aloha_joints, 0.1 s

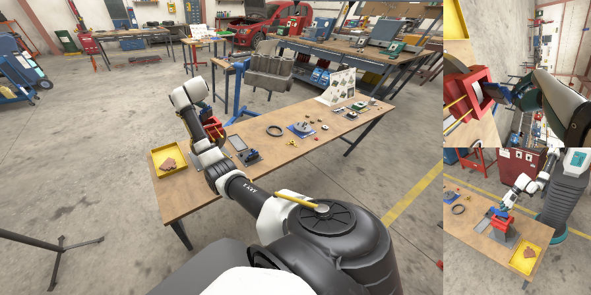R joints 50 5 79 -18 -78 -36, 657 -369 374, 17 -66 -73, 97 24 0, 0, tips 15 39 124, 23 55 125, 6 54 125, -10 44 56, -22 42 51. Torso joints 403. Base. Head -35 44. Camera 65 -52 748, 57 -41 -71, -58 -81 1
[0.881, 0.084, 1.375, -0.313, -1.368, -0.629, 0.00, 0.015, 0.039, 0.124, 0.023, 0.055, 0.125, 0.006, 0.054, 0.125, -0.010, 0.044, 0.056, -0.022, 0.042, 0.051, 0.403, 0.000, 0.000, 0.000, -0.618, 0.774]

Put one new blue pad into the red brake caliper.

[0.872, 0.087, 1.381, -0.297, -1.375, -0.663, 0.00, 0.015, 0.053, 0.119, 0.022, 0.049, 0.123, 0.006, 0.047, 0.122, -0.010, 0.043, 0.056, -0.021, 0.042, 0.051, 0.403, 0.000, 0.000, 0.000, -0.618, 0.773]
